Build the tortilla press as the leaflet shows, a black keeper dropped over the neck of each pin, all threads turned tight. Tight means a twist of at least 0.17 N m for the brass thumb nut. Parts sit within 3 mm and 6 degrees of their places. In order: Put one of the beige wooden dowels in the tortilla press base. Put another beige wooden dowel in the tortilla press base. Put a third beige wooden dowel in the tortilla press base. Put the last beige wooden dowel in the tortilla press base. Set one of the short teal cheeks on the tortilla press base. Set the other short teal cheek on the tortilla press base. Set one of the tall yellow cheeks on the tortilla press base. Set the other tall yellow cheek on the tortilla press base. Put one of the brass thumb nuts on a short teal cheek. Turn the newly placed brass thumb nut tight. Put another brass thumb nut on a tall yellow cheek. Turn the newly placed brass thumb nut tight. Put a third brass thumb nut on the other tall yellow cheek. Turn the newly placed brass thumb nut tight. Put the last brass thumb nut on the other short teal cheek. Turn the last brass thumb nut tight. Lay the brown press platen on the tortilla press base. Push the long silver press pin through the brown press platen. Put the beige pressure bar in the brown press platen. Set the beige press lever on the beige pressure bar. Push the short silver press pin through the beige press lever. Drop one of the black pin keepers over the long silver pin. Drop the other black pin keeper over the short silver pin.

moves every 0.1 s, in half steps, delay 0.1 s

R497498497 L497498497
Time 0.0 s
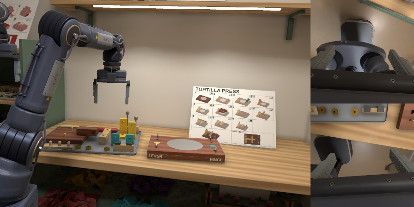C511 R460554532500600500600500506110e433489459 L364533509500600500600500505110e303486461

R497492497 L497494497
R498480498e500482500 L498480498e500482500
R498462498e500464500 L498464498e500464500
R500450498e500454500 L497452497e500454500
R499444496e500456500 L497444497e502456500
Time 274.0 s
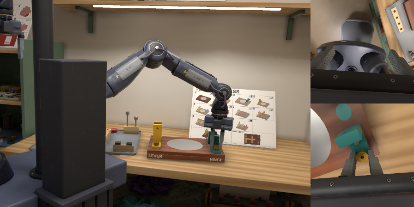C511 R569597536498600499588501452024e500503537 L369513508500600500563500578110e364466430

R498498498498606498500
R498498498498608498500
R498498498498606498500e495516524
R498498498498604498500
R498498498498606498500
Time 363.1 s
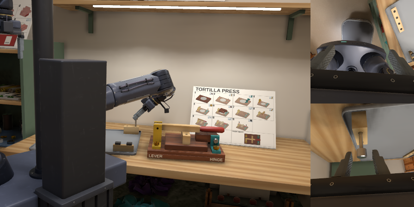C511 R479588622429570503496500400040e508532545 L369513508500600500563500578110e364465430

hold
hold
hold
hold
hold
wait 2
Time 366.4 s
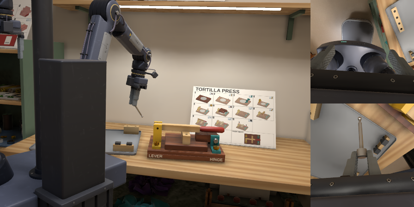C511 R479563577488599495557503418018e454469521 L369513507500600500563500578110e364466430

R521496434516474478500e380502493
R527496433521474481500e403508488
R529496435521474483500e423512492
R533498436521474483500e437518509
R538498437521474483500e439534552
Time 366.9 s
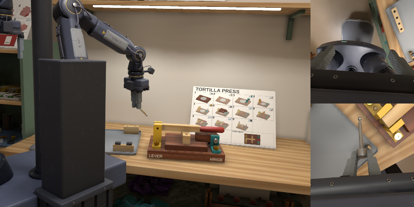C511 R485563560506599512575504434018e422469521 L369513508500600500563500578110e364466430

R540496440521474483500e453552598
R542496440521472483500e487562621
R543500442523472483500e535548605
R541506444523472483500e569520563
R538514447525472484500e596488518
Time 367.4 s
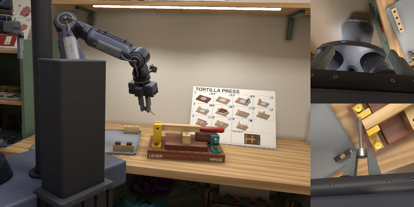C511 R496563545515593535589503455018e415481543 L369513508500600500563500578110e364465430

R533522452526472486500e613462472
R528534457524474489500e624454437
R522548460525472493500e641452403
R518552468525474495500e641460366
R517552472527474492500e632474333
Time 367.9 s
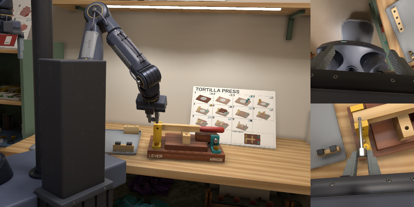C511 R504572534511580559598502479018e447472533 L369513508500600500563500578110e364465430

R511552477521480493500e610498335
R505550485511488496500e578516369
R501540494504494499500e551518412
R500518498e521510463
Re505502493
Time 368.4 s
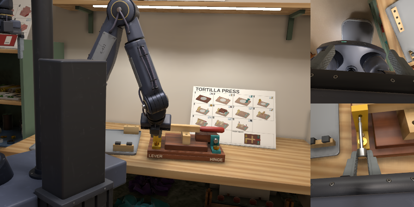C511 R506585530505571571600501493018e473471496 L369513507500600500563500578110e364466430

R498498498
hold
R500498498502500500500
hold
R501500504
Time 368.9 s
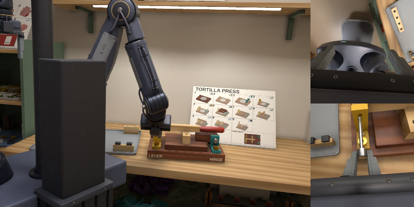C511 R506585530505571570600501493018e474471495 L369513508500600500563500578110e364465430

R504500509502498498500
R505500513e503504485
R503500514e501504484
R500498508
hold
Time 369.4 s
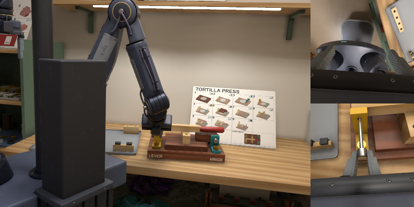C511 R507585533505570571600500494018e475472492 L369513507500600500563500578110e364466430

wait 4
R498500498
hold
hold
hold
R499498506
R501498512e502502491
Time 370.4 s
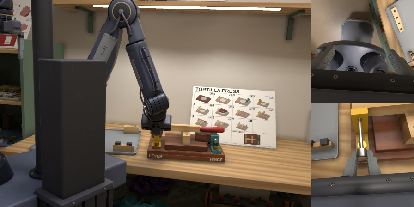C511 R507585533505570571600500493018e474472492 L369513508500600500563500578110e364466430

R501500514e501502485
R501500512e501502487
R499498513
R499498513
R500498508
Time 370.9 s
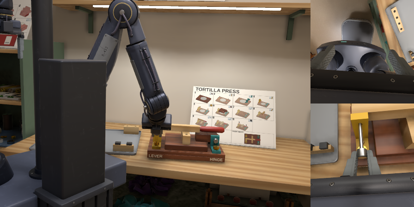C511 R507586537505570571600500493018e475472491 L369513507500600500563500578110e364465430

hold
hold
hold
R501498514
R500498531
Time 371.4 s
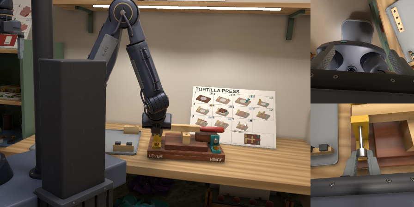C511 R507585539505570571600500493018e475472491 L369513507500600500563500578110e364465430

R500498539
R502498536
R501498535
R502498528
R501498522
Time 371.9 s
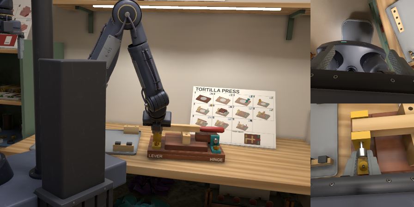C511 R508585549505570571600500493018e476472494 L369513508500600500563500578110e364465430

R499498516
R500498508
hold
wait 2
R500498498500500500512
hold
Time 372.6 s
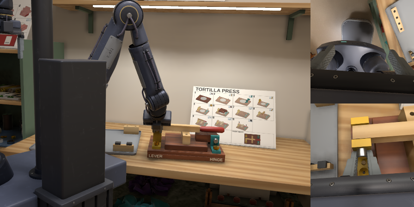C511 R508585552505570571600500493018e477473495 L369513508500600500563500578110e364465430

hold
hold
hold
hold
R499496496
R498478482
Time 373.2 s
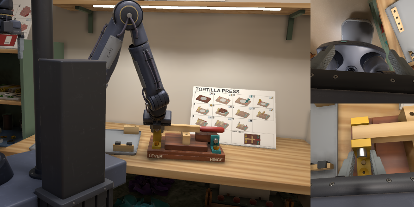C511 R508585552505570571600500493030e477473495 L369513508500600500563500578110e364465430

R498454470502500500513e440474554
R496432472e415474600
R496422482e407492649
R496428493e424518661
R498438498e447534636
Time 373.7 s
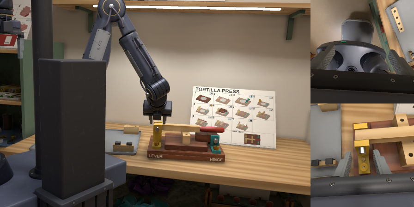C511 R508572546505570571600499493043e460468516 L369513507500600500563500578110e364465430

R500456500e470528580
R500480498
hold
hold
hold
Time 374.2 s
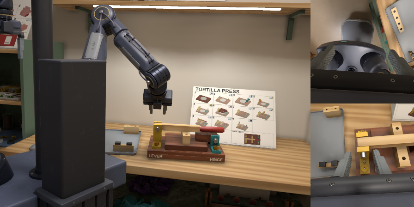C511 R507564546505570571600500493043e452474535 L369513508500600500563500578110e364466430

hold
R496504499499500504500
R489510498496500509500
R483516497492498512500
R475524499489498517500e504500501
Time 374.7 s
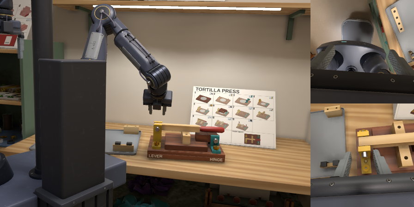C511 R507565546503571570600503493043e453473534 L369513508500600500563500578110e364466430

R471532498488500521500e508500500
R464536495485500524500
R458538493481498527500
R453540492477498527500
R452540488475498526500
